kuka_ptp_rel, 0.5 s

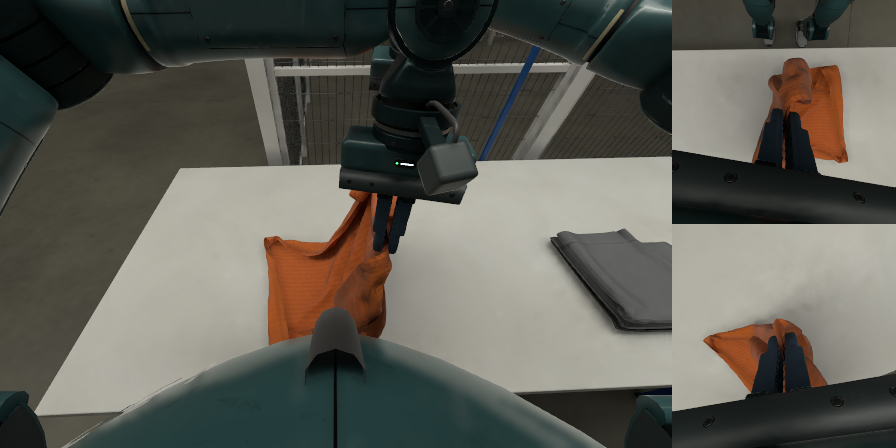R joints 105 22 -92 72 93 -92 -118, 576 -115 1184, 18 -3 -98, -20 -98 -1, 5. L joints 109 4 -86 99 119 -93 85, 297 -59 1184, -17 4 -98, 20 98 1, 5. Torso joints 496. Base. Head 0 48. Camera 108 0 1422, 67 0 -74, 0 -100 0

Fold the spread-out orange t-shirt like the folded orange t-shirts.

R: PTP_REL {A1 -0.22, A2 0.02, A3 0.29, A4 0.10, A5 -0.26, A6 -0.13, A7 0.09}
R: GRIP(1.5)
L: PTP_REL {A1 -0.19, A2 0.00, A3 -0.03, A4 0.11, A5 -0.19, A6 0.06, A7 0.07}
L: GRIP(6.9)
SET_torso({t1 -34.7})
